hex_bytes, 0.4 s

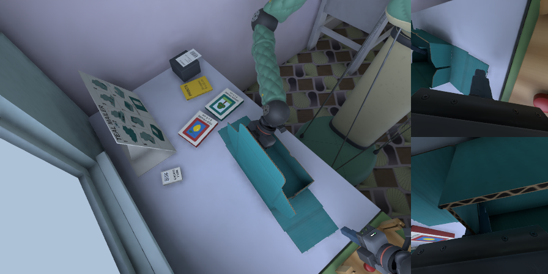R 73 817 385, -44 86 -25, 49 0 -87, 2. L 344 786 76, -31 78 54, 39 62 -68, 0. Base. Camera 839, -11 87 49, 99 12 0

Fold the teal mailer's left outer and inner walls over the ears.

800800800800800800FF981590B870800800800FFF800800800
